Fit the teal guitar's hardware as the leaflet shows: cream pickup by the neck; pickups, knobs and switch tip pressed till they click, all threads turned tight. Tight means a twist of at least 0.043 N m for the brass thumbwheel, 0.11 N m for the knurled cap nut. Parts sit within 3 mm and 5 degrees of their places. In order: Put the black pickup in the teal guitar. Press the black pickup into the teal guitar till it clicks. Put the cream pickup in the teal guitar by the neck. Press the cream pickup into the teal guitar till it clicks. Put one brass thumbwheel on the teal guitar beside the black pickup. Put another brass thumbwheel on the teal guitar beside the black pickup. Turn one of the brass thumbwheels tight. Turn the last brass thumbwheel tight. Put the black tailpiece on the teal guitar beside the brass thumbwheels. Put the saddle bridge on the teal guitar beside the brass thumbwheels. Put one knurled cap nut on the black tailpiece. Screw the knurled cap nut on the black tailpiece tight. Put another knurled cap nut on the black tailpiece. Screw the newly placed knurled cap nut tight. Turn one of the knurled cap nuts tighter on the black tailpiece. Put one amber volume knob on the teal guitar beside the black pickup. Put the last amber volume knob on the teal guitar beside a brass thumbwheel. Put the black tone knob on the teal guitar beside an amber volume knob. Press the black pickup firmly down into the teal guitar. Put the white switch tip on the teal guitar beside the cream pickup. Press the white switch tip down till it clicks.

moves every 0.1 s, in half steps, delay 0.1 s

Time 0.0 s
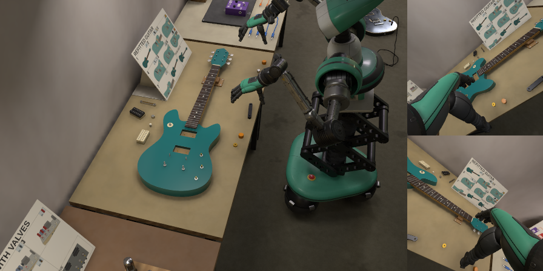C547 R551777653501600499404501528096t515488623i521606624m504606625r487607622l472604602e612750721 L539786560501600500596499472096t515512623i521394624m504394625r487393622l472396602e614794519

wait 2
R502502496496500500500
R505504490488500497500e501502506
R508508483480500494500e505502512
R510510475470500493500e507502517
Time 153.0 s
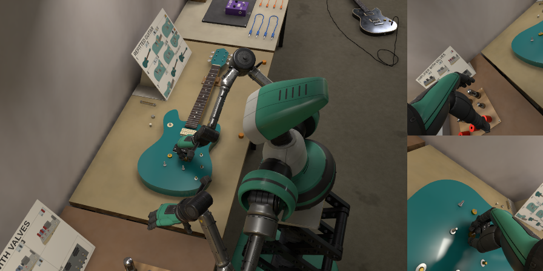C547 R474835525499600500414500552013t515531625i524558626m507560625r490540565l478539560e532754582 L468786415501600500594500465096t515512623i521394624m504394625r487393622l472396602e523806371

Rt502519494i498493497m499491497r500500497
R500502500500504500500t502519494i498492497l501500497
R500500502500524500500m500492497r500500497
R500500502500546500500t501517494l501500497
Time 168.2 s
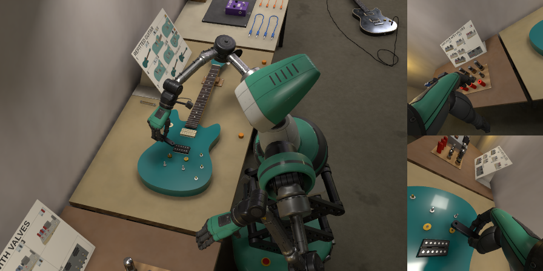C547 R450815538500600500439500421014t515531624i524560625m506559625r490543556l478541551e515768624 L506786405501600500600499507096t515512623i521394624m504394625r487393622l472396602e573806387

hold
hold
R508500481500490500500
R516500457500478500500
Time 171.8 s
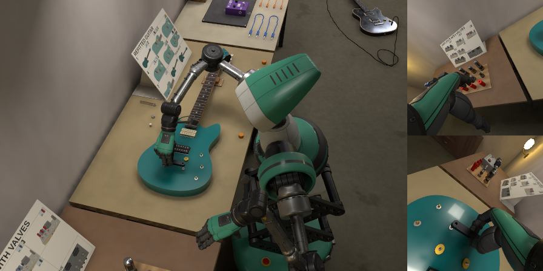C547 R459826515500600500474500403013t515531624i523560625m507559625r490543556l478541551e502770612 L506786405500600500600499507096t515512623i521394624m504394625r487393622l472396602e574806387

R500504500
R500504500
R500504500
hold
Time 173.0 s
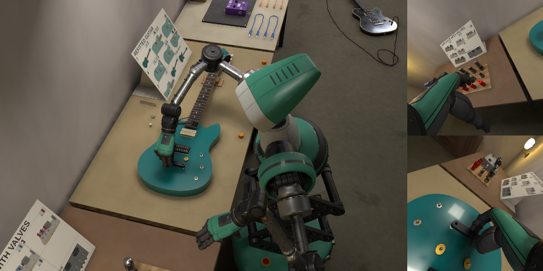C547 R459829515500600500474500403013t515531624i523560625m507559625r490543556l478541551e502771612 L506786405501600500600499507096t515512623i521394624m504394625r487393622l472396602e574806387

R500508500t501515495i500494498
R500508500
R500506500
R500508500
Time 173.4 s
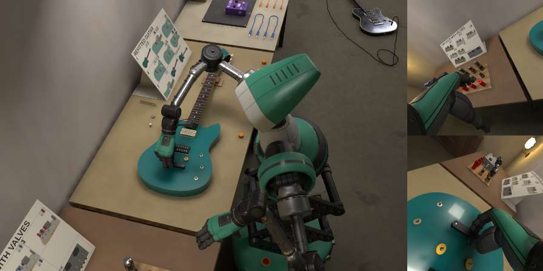C547 R459830515500600500474500403013t515531624i524560625m507560625r490543556l478541551e502771612 L506786405500600500600499507096t515512623i521394624m504394625r487393622l472396602e574806387

R502508500
R502508500
hold
hold
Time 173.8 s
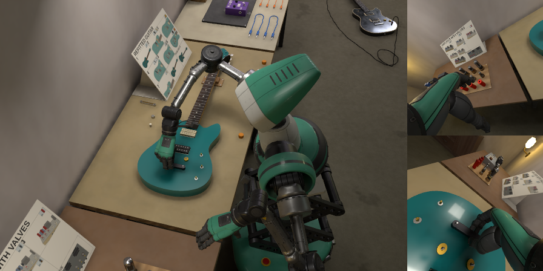C547 R459832515500600500474500403013t515531624i524560625m507560625r490543556l478541551e502772612 L506786405500600500600499507096t515512623i521394624m504394625r487393622l472396602e574806387

hold
R500500500t501511497i499496499m499495498
Rt500504499i500498499m500498499
Rt500499500i500501500m500501500
Rt500499500i500501500
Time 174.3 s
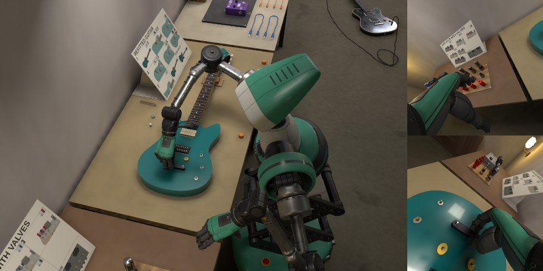C547 R459833515500600500474500403015t515531624i524560625m507560625r490543556l478541551e502772612 L506786405500600500600499507096t515512623i521394624m504394625r487393622l472396602e574806387

Rt500498500i500502500m500502500
Rt500498500i500502500m500502500
Rt500496500i500504500m500506500r500499501l500499501
Rt500498500i500504500r501497503l500499504
Rr500498506l500499503
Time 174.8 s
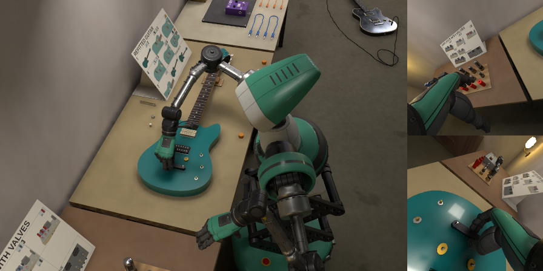C547 R459832515500600500474500403023t515527625i524564625m507565625r490542556l478541552e501772612 L506786405500600500600499507096t515512623i521394624m504394625r487393622l472396602e574806387

Ri500502501l501499506
Rr500500503l501499504
Ri500501500r500500502l501499504
Rr500500502
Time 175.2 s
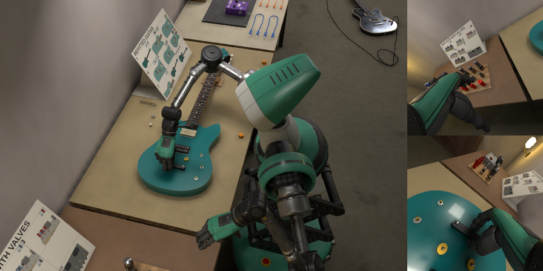C547 R459832515500600500474500403026t515526624i524567626m507567625r490540563l479539558e501772612 L506786405500600500600499507096t515512623i521394624m504394625r487393622l472396602e574806387

Rr500500502
Rr500500502
Rr500500502
R500486500
R500464500
R497438510500508500500
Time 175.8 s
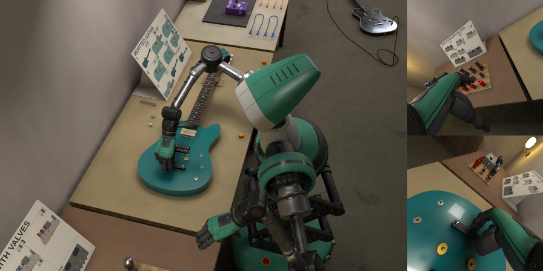C547 R459831515500600500474500403026t515526624i524567625m507567625r490540566l479539559e502771612 L506786405501600500600499507096t515512623i521394624m504394625r487393622l472396602e574806387

R492418527500524500500e527464516
R481420553500546502500e545458534
R473446578500568502500e554468543
R469478596500582500500e558480547
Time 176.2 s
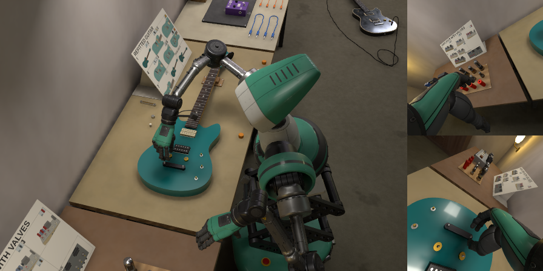C547 R457818520500600500459500409026t515526624i524567625m507567625r490540566l479539559e507766615 L506786405501600500600499507096t515512623i521394624m504394625r487393622l472396602e573806387

R467492601500588500500
R465498601500590500500
R465500601502590500500
R465500601502590502500
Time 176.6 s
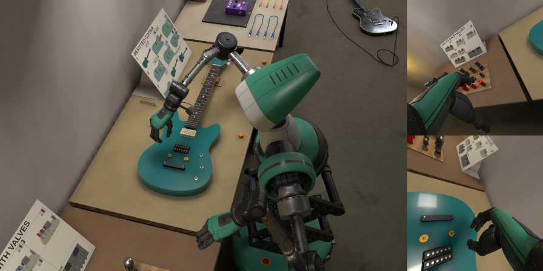C547 R450815542500600499412500453026t515526624i524567625m507567625r490540566l479539559e519764625 L506786405500600500600500507096t515512623i521394624m504394625r487393622l472396602e574806387

R465498601502590502500
R467500601502590500500
R467500601502590500500
R465500601502590500500
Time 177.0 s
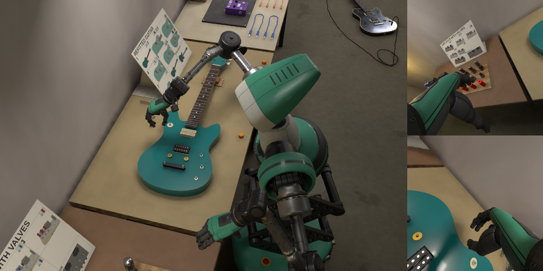C547 R443815562500600499401500514026t515526624i524567625m507567625r490540566l479539559e520764627 L506786405500600500600500507096t515512623i521394624m504394625r487393622l472396602e574806387

R465500601502590500500
R465500601502590500500
R467500601504590500500e470486471
R467500601504590500500e467486467
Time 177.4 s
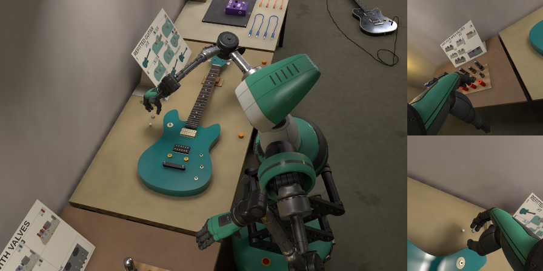C547 R437815580500600498422501563026t515526624i524567625m507567625r490540566l479539559e518764625 L506786405500600500600500507096t515512623i521394624m504394625r487393622l472396602e574806387

R467500601502590500500e461490462
R467500601502590500500
R467500601502590500500
R467514597502586500500
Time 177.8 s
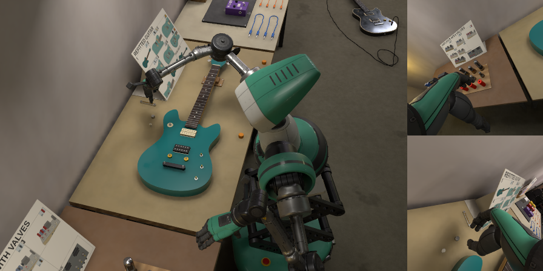C547 R429815603499600499481501598026t515526624i524567625m507567625r490540566l479539559e509763616 L506786405500600500600500507096t515512623i521394624m504394625r487393622l472396602e573806387

R468540591502582500500
R476566570502564500500e446538449
R486584539502536500500
R495578514502514500500
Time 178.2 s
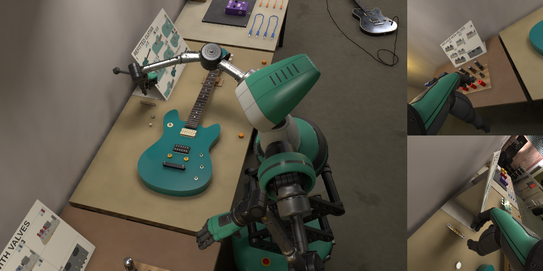C547 R423824619500600500532500595026t515526624i524567625m507567625r490540566l479539559e499770607 L505786405500600500600500507096t515512623i521394624m504394625r487393622l472396602e574806387

R500562504
R500536500
R500518500
hold
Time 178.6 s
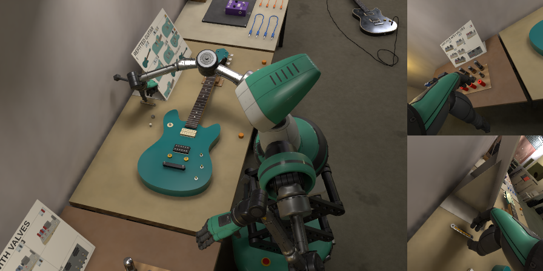C547 R423835620500600500535500594026t515526624i524567625m507567625r490540566l479539559e498774607 L506786405500600500600499507096t515512623i521394624m504394625r487393622l472396602e574806387

hold
R502500500
hold
hold
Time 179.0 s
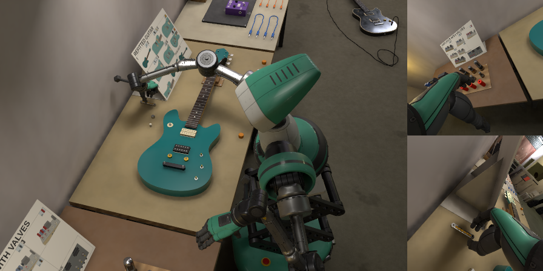C547 R423835620500600500535500594026t515526624i524567625m507567625r490540566l479539559e498774607 L506786405500600500600499507096t515512623i521394624m504394625r487393622l472396602e574806387

R500506500
R500516502
R501528506
R503536510500498500500
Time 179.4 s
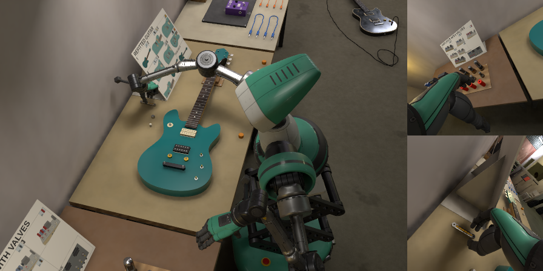C547 R423837620500600500535500594026t515526624i524567625m507567625r490540566l479539559e498775607 L506786405500600500600499507096t515512623i521394624m504394625r487393622l472396602e574806387

R503538510
R503532508
R501522506
R502516502
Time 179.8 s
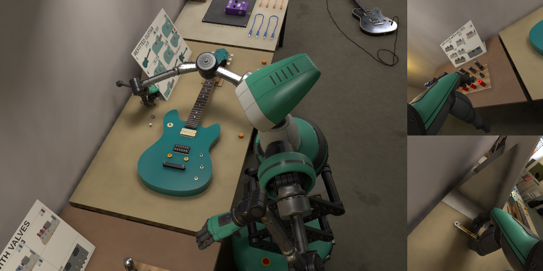C547 R424844622500600500534500594026t515526624i524567625m507567625r490540566l479539559e498778608 L506786405500600500600499507096t515512623i521394624m504394625r487393622l472396602e574806387

R500508500
R500504500
hold
hold
hold
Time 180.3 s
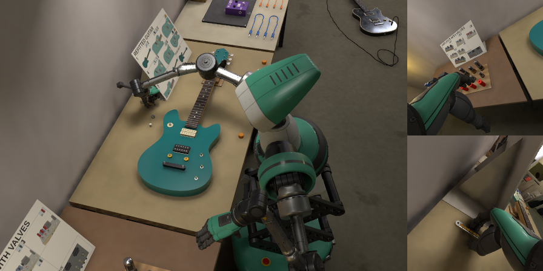C547 R424846622500600500534500594026t515527624i524567625m507567625r490540566l479539559e497779608 L506786405500600500600500507096t515512623i521394624m504394625r487393622l472396602e574806387

R500502500
R500504500
hold
hold
R500504500
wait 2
R502500502500498500500t501499500
R502496504500496500500
R501498506
R500500504t500502500i500498500m500497500
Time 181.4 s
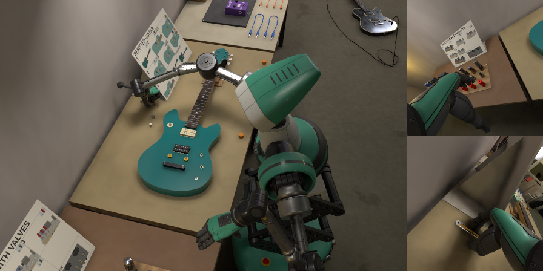C547 R424846623500600500532500595027t515526624i524567625m507567625r490540566l479539559e498779609 L506786405501600500600499507096t515512623i521394624m504394625r487393622l472396602e574806387

R500502500t500505500i500496500m500495500
Ri500496500m500495500
Rt499505500i500495500m500494500
Rt499504500i500495500m500494500
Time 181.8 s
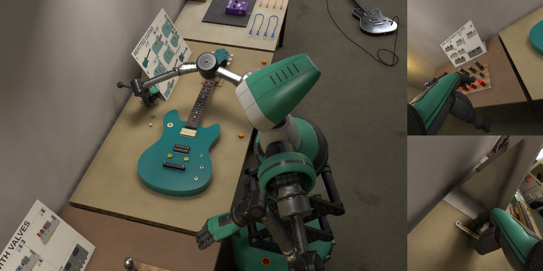C547 R424846623500600500532500595019t516530624i524564625m507563626r490540566l479539559e498779609 L506786405500600500600500507096t515512623i521394624m504394625r487393622l472396602e574806387

Rt500504500i500495500m500494500
Rt500505500i500495500m499494500
Rt500501500i500495500m499499500
Rt500504499i499499500m500498499
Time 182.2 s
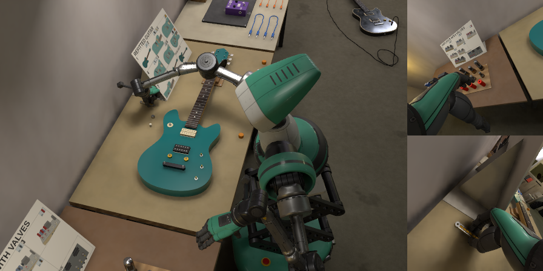C547 R424846623500600500532500595011t515532625i524558626m506557626r490540566l479539559e498779609 L506786405500600500600500507096t515512623i521394624m504394625r487393622l472396602e574806387

Rt501508497i499498498m500496497r500500499l500501499
Rt501513496i499496498m500494497r500500497l501500497
Rt501513496i499495498l501500497
Rr500500497l501500497
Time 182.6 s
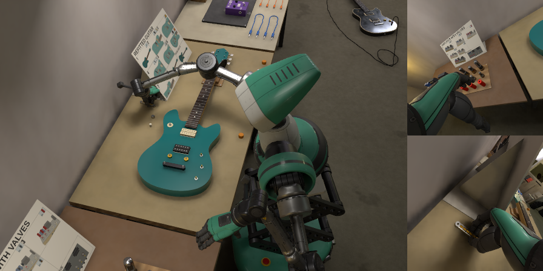C547 R424846623500600500532500595009t515533624i524558625m507557625r490540563l479539557e498779609 L506786405500600500600499507096t515512623i521394624m504394625r487393622l472396602e574806387

Rm499494497r500500497l501500497
hold
Rr500500497l500500498
hold
Rr500501497l500501498
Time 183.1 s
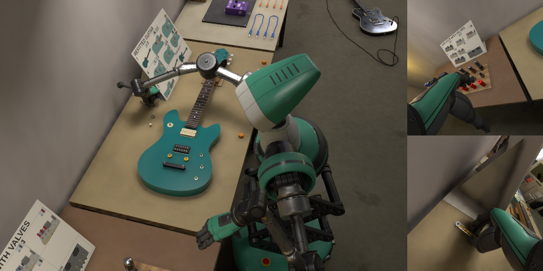C547 R424846623500600500532500595009t515534624i524558625m506556625r490540559l479539553e498779609 L506786405500600500600499507096t515512623i521394624m504394625r487393622l472396602e574806387

hold
hold
R500494500t500512496r500501499l500501499
R500486498e500488498
R499478492
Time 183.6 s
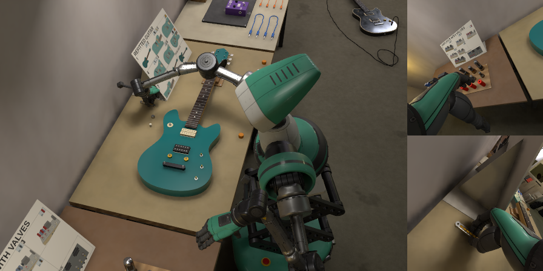C547 R424845623500600500532500595009t515534624i524558625m506557625r490541557l479541551e498778609 L506786405501600500600499507096t515512623i521394624m504394625r487393622l472396602e574806387

R495472484r499501499l500501499
R496466482
R495462484
R497454490
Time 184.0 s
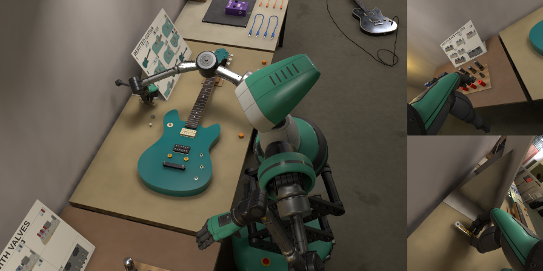C547 R423839620500600500532500595009t515534624i524558625m506557625r490542556l478542551e498775608 L506786405500600500600500507096t515512623i521394624m504394625r487393622l472396602e573806387

R500440496
R505414494500494500500
R510396483500482500500e523448510 Le502500500
R520406456500454498500
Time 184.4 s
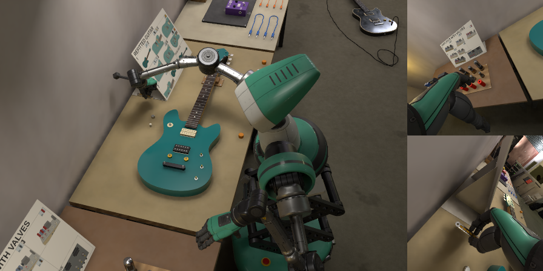C547 R423824618499600500527500596009t515534624i524558625m506557625r490542556l478542551e500769609 L505786405501600500600499507096t515512623i521394624m504394625r487393622l472396602e573806387

R532436429500428498500
R538470413498412498500
R538490409498406498500e557494555
R538500407498404498500e556498549
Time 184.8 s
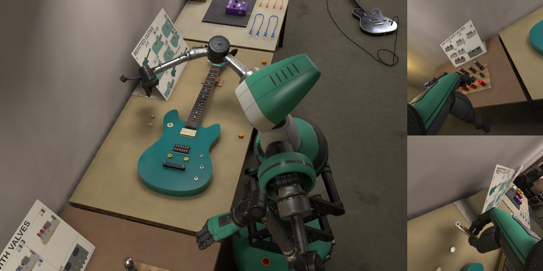C547 R430815602500600500472500596009t515534624i524558625m506557625r490542556l478542551e512763619 L506786405501600500600499507096t515512623i521394624m504394625r487393622l472396602e574806387

R540502407500404498500
R540500407498406498500
R542502407498406498500
R540502407498404498500e536520529
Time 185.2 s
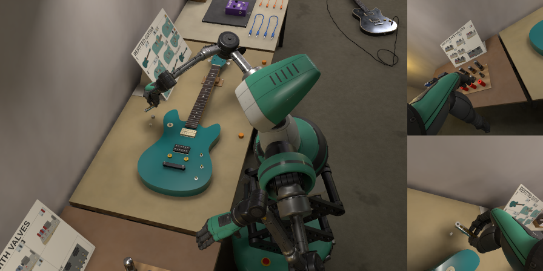C547 R438815583500600501419500558009t515534624i524558625m506557625r490542556l478542551e521766627 L506786405501600500600499507096t515512623i521394624m504394625r487393622l472396602e574806387

R540502407498404498500e532518525
R540500407498404498500e524516518
R540502407498404498500e515518513
R538502407498404498500e504510504
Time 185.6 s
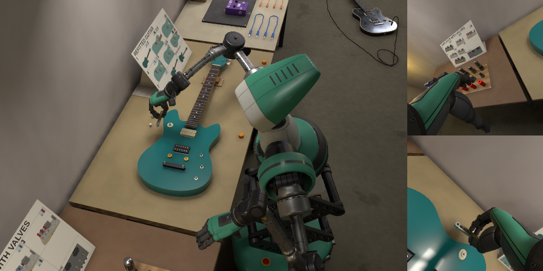C547 R447815565500600501400500495009t515534624i524558625m506557625r490542556l478542551e526769631 L506786405501600500600499507096t515512623i521394624m504394625r487393622l472396602e574806387

R538500407498406498500e496504500
R538500407498404498500e483500490
R538502407498404498500e471500483
R538502407496404498500e462492475
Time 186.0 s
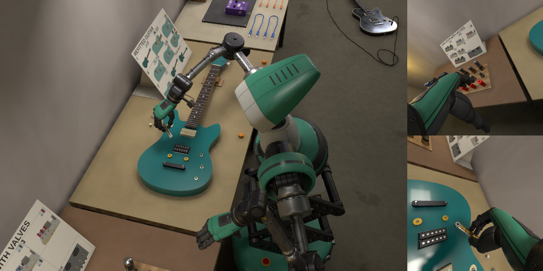C547 R454815549500600502419501441009t515534624i524558625m506557625r490542556l478542551e525769631 L506786405501600500600499507096t515512623i521394624m504394625r487393622l472396602e574806387

R538506407496406496500t500511497i499494498m500494498r500501500e449496465
R534514417498416498500e445500461
R528528430498432498500
R518536457498458498500
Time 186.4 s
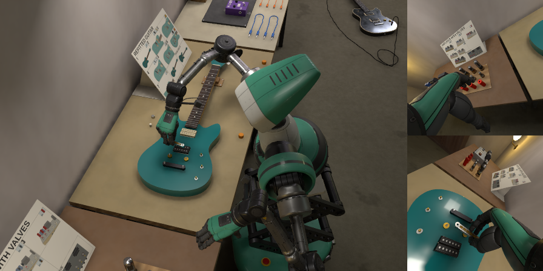C547 R461817531499600501467501406009t514534624i524558625m506557626r490543556l478542551e516768624 L506786405500600500600500507096t515512623i521394624m504394625r487393622l472396602e574806387

R508536483498482498500
R500526498
hold
R500504500
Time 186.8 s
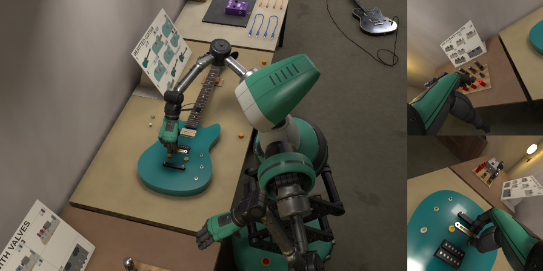C547 R463823528500600500480500402009t514534624i524558625m506557626r490543556l478542551e511770621 L506786405500600500600499507096t515512623i521394624m504394625r487393622l472396602e574806387

hold
hold
hold
R500504500
R500510498500502500500
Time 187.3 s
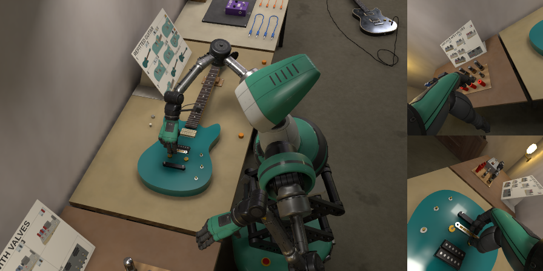C547 R463823528500600500480500402009t514534624i524558625m506557626r490543556l478542551e511771621 L506786405500600500600499507096t515512623i521394624m504394625r487393622l472396602e574806387

R500518498500504500500
R500518498
R500516500
R502510500500502500500
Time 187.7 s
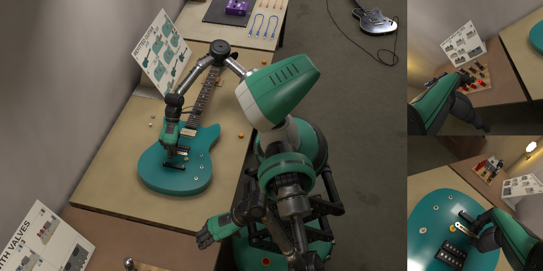C547 R462826527500600500478500403009t514534624i524558625m506557626r490543556l478542551e510771621 L506786405500600500600499507096t515512623i521394624m504394625r487393622l472396602e574806387

R502506500
hold
R500502500
hold
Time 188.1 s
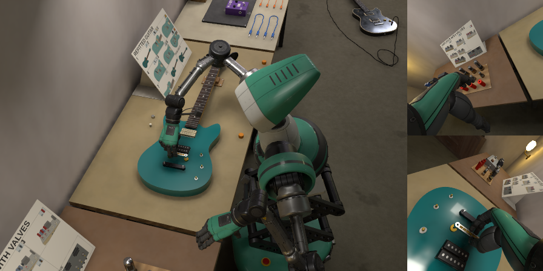C547 R463828527500600500477500403009t514534624i524558625m506557626r490543556l478542551e510772621 L506786405500600500600499507096t515512623i521394624m504394625r487393622l472396602e574806387

hold
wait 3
R500502500500498500500
R500504500
R500506500
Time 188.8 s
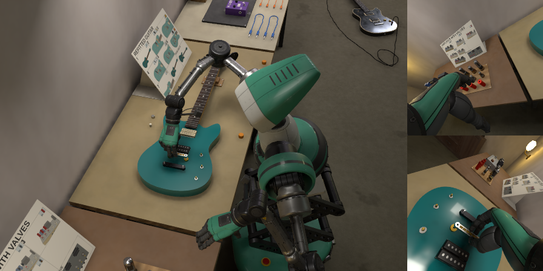C547 R463828527500600500477500403009t514534624i524558625m506557626r490543556l478542551e510772621 L506786405500600500600499507096t515512623i521394624m504394625r487393622l472396602e574806387

R500504500
R502504500
hold
R500502502
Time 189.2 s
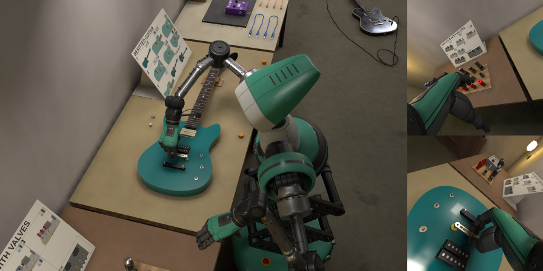C547 R463829527500600500478500403009t514534624i524558625m506557626r490543556l478542551e510773621 L506786405500600500600499507096t515512623i521394624m504394625r487393622l472396602e574806387

hold
R500502500
hold
hold
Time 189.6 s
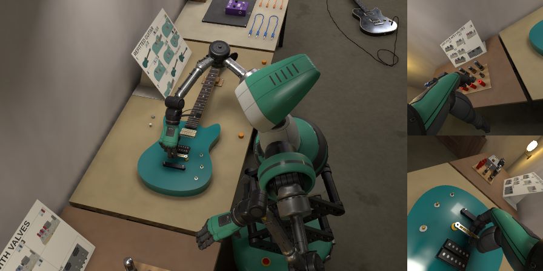C547 R462830527500600500478500403009t514534624i524558625m506557626r490543556l478542551e510773621 L506786405500600500600499507096t515512623i521394624m504394625r487393622l472396602e574806387

hold
R500500500
R500504500
R500508500
R502508500
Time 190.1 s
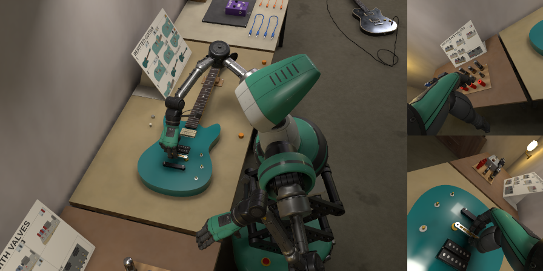C547 R462831527500600500478500403009t514533624i524558625m506557626r490543556l478542551e510773621 L506786405500600500600499507096t515512623i521394624m504394625r487393622l472396602e574806387

R502508500e500498500
R500506500e500494498
hold
R500500500
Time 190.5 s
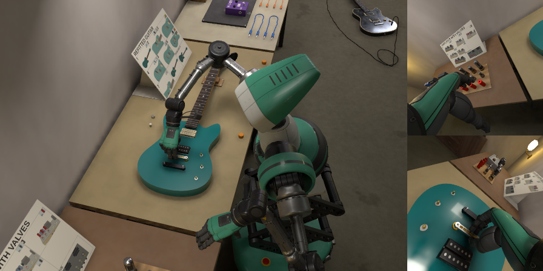C547 R462832527500600500478500403009t514533624i524557625m506557626r490543556l478542551e510773621 L506786405500600500600499507096t515512623i521394624m504394625r487393622l472396602e574806387

Rt502512497m500494497
hold
hold
Rt500506498i499498499m499497498
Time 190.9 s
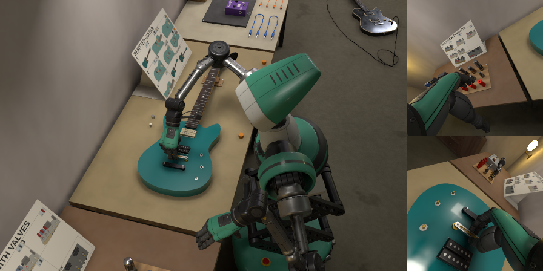C547 R463832527500600500478500403011t514532625i523558625m506557626r490543556l478542551e510772621 L506786405500600500600499507096t515512623i521394624m504394625r487393622l472396602e574806387

Rt499500500i500501500m499500500
R500498500t500499500m500501500
Rt500499500i500502500m500502500
Rt500498500i500502500m500502500
Rt500497500i500503500m500503500
Rt500496500i500505500m500507500r500500503l500499503
Rt501498500m500506500r500499504
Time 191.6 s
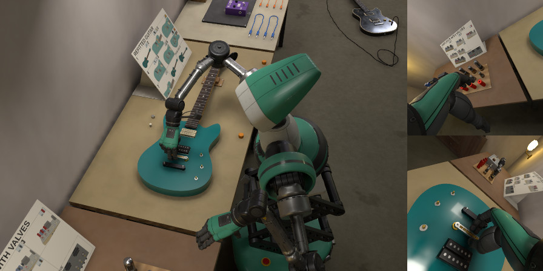C547 R462832527500600500478500403018t514529625i524562625m506562626r490543557l478542551e510772621 L506786405500600500600499507096t515512623i521394624m504394625r487393622l472396602e574806387

Rt501500500r500497504l501498506
R502488500m500501500r500498505l500499503
R502466500r500500504l500500503
R495438510500506500500r500501503l500500502
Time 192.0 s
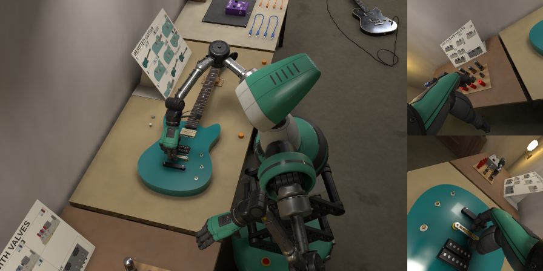C547 R463831527500600500478500403022t515528625i523564625m506565626r490540562l478540556e510772621 L506786405501600500600499507096t515512623i521394624m504394625r487393622l472396602e574806387

R485418529500516500500r500500502
R473424560500532500500r500500502
R460450593500548500500l501500501e555498541
R452478612500558500500r500500501e562506546
